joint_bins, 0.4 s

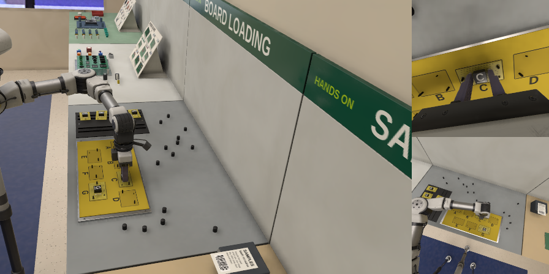R joints 21 94 94 100 87 86 -77, 410 -490 878, 0 0 -100, -69 -73 0, 35. Torso joints 626. Base. Camera -517 -1285 1729, 78 39 -48, 49 -87 9

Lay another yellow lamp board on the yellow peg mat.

113 136 115 133 118 139 137 81 128 128 128 128
